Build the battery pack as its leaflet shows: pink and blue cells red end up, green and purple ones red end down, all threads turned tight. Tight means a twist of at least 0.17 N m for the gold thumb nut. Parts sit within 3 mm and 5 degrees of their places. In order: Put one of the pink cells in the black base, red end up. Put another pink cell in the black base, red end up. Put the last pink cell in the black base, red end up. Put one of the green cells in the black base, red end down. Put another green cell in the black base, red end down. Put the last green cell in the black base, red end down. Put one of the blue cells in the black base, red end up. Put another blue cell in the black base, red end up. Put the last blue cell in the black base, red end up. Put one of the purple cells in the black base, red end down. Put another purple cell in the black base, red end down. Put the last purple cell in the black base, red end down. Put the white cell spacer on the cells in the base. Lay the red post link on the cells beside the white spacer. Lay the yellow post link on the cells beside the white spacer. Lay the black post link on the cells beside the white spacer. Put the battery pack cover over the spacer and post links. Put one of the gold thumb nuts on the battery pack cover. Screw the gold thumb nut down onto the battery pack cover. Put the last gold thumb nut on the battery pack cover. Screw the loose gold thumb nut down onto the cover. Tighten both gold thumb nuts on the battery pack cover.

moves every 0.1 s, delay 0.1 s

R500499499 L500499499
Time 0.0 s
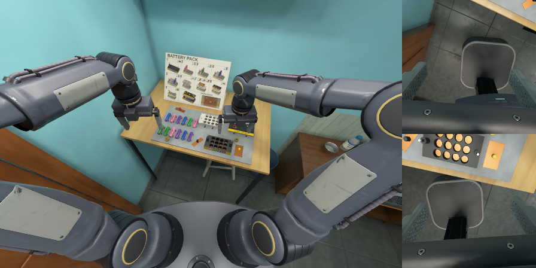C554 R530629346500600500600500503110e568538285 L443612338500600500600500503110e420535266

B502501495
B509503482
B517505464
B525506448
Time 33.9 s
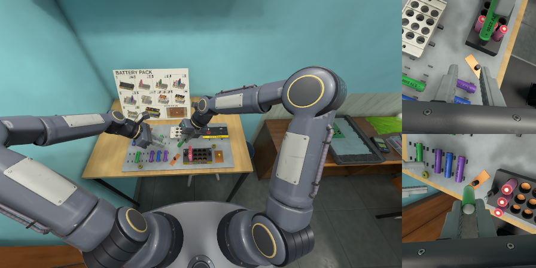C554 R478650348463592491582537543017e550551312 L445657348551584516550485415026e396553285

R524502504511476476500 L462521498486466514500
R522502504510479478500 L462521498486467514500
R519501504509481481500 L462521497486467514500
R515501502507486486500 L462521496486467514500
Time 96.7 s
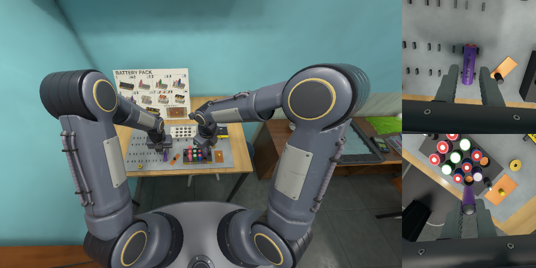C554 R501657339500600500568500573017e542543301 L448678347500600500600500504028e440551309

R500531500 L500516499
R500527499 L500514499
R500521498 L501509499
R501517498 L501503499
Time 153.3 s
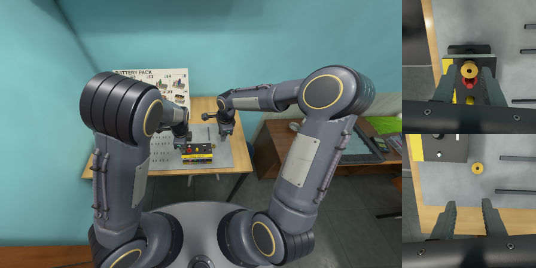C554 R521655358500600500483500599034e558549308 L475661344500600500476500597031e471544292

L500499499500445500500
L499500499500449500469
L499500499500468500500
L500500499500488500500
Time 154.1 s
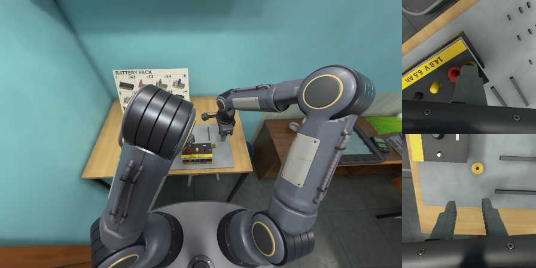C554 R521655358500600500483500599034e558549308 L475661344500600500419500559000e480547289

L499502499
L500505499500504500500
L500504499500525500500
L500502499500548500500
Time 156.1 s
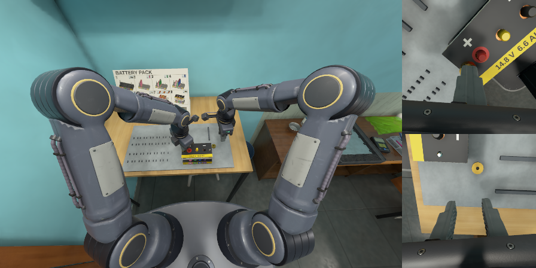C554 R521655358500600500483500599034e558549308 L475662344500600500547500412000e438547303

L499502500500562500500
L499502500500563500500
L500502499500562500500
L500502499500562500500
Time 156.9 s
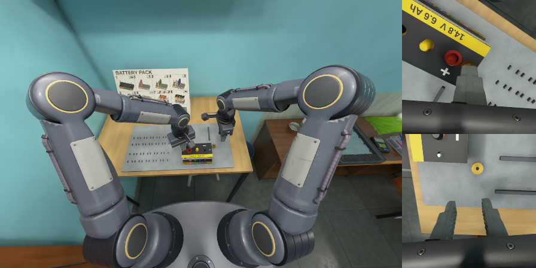C554 R521655358500600500483500599034e558549308 L475662345500600500401500485000e424555309

L500502498500561500500
L500502498500558500500
L500502498499537500500
L500502498499515500500
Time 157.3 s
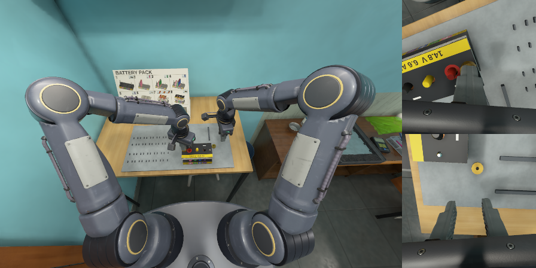C554 R521655358500600500483500599034e558549308 L475662345500600501416500554000e419559311

L500502498500503500500
hold
hold
L500499498
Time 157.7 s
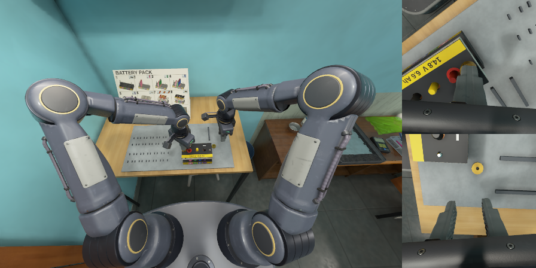C554 R521655358500600500483500599034e558549308 L475662345500600500419500559000e419559311

L500497498500496500500
L500496498500475500500
L500498499500453500500
L500499500500441500500
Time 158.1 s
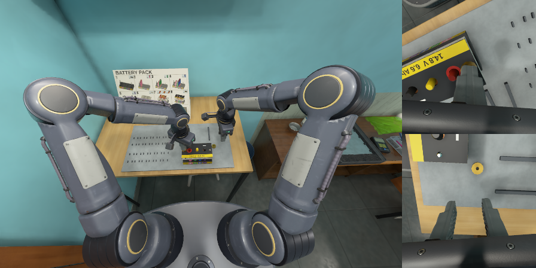C554 R521655358500600500483500599034e558549308 L475661344500600500404500527000e421557310

L500499500500439500500
L500499499500439500500
L500499499500439500500
L500500499500439500500
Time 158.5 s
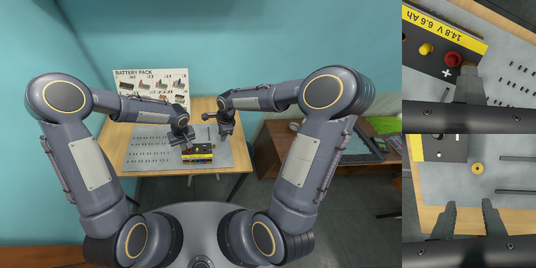C554 R521655358500600500483500599034e558549308 L475661344500600500426500433000e427552307

L499500499500439500500
L500499499500439500500
L500499499500439501500
L500499499500438501500
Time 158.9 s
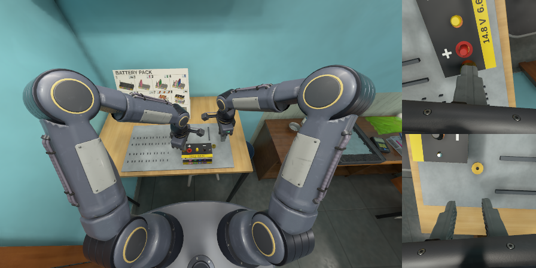C554 R521655358500600500483500599034e558549308 L475661344500600500494500400000e434548304

L500499499500439500500
L500500499500440500500
L500500499500440500500
L500499499500440500500
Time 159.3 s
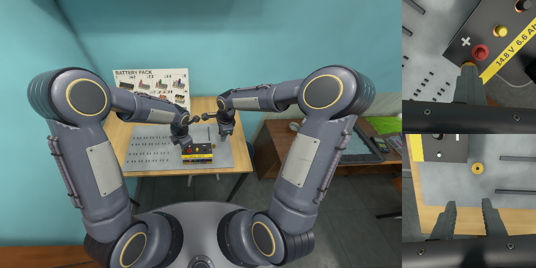C554 R521655358500600500483500599034e558549308 L475661345500600500581500442000e442546302

L500499499500438500500e524494492
L500500499500438500500
L500500499500439500500
L500499499500439500500
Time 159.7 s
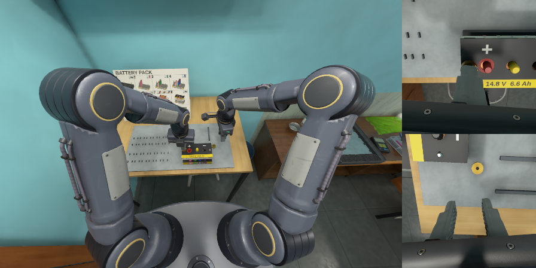C554 R521655358500600500483500599034e558549308 L475661344500600500599500517000e451544298

L500499499500439501500
L500499499500439501500
L500500499500438500500
L499500499501438500500
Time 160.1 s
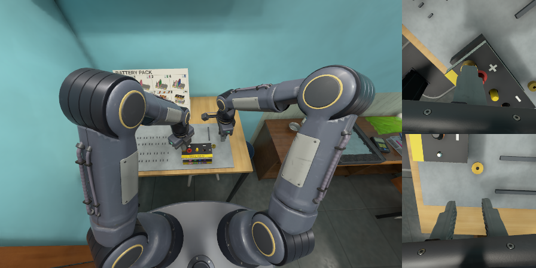C554 R521656358500600500483500599034e558549308 L475661344500600500537500593000e462543295

L499499499501439500500
L500499499500440500500
L500500499500440500500
L500500499500439500500
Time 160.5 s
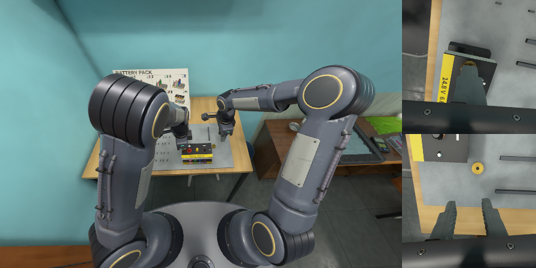C554 R521656358500600500483500599034e558549308 L475661344500600500452500587000e473545291

L500500499500444500500
L500502499500464500500
L500505499501490500500
L499504499500523500500
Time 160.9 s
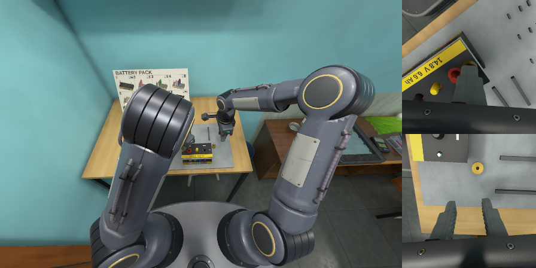C554 R521655358500600500483500599034e558549308 L475662345500600500420500560000e480547290

L499502499500548500500
L499502499500560500500
L499502498500563500500
L499502498500563500500
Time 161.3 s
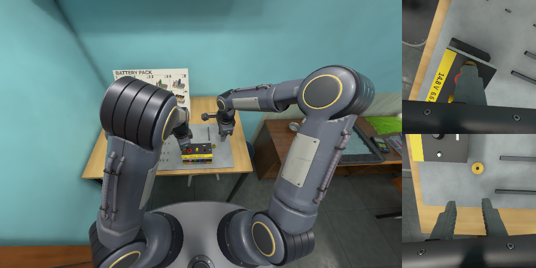C554 R521656358500600500483500599034e558549308 L475662345500600500494500600000e470545293

L499502498500564500500
L499502499500564500500
L499502499500562500500
L499502499500563500500
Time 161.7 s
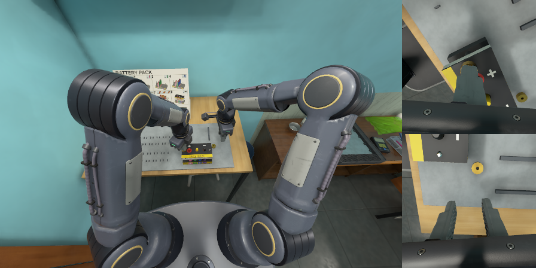C554 R521656358500600500483500599034e558549308 L475662345500600500567500574000e459544296

L499502499500563500500
L499502499500564500500
L499502499500564500500
L499502499500562500500
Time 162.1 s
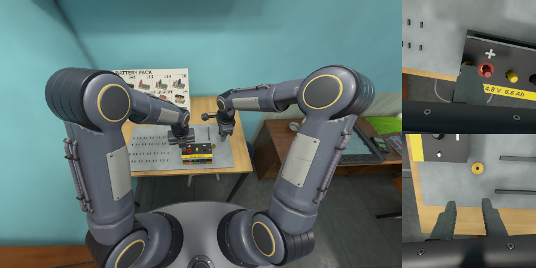C554 R521656358500600500483500599034e558549308 L475662345500600500600500493000e449544300

L499502499500562500500
L500502499500562500500
L500502499500562500500
L500502499500563500500
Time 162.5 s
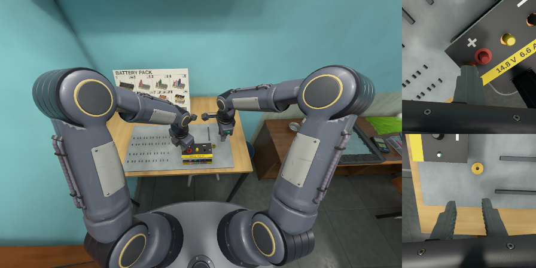C554 R521656358500600500483500599034e558549308 L475662345500600500558500418000e440547303

L500502498500564500500
L500502498500563500500
L500502498500562500500
L499502499500564500500
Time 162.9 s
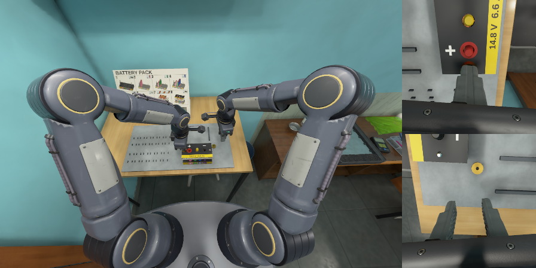C554 R521655358500600500483500599034e558549308 L475662344500600500472500404000e433550306

L499502499500564500500
L499502499500564500500
L500502499500562500500
L500502499500562500500
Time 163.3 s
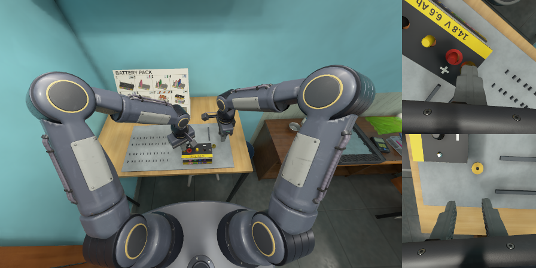C554 R521655358500600500483500599034e558549308 L475662345500600500404500473000e426554309

L500503499500564500500
L500503499500563500500
L500503498500559500500
L500502498500539500500
